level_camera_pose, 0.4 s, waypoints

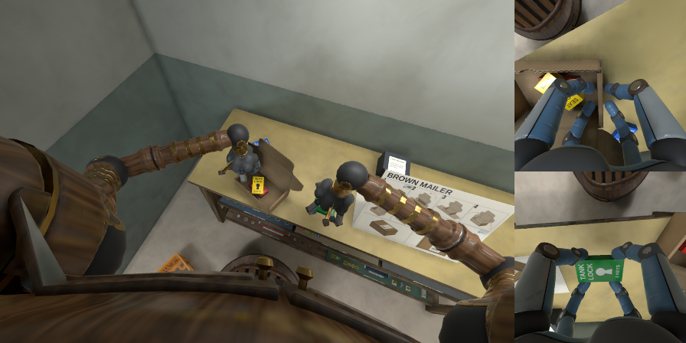R 268 791 280, 1 100 3, -31 -2 95, 68, tips 0 -44 177, 44 -2 177, -3 43 177, -45 3 177. L -59 854 477, 4 100 4, -100 4 1, 33, tips 0 25 179, 28 0 178, 0 -28 179, -27 0 178. Base. Camera 917, 0 87 49, 100 0 0
R567698320501600503469498595068t500500500i500500500m500500500r500500500 L485713369504600504400504501033t500500500i500500500m500500500r500500500 B500500500

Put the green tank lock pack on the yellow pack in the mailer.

R567698320501600503469498595052t499512495i484514494m515485494r518486493 L485713369504600504400504501019t500492500i494500500m500507500r506500500
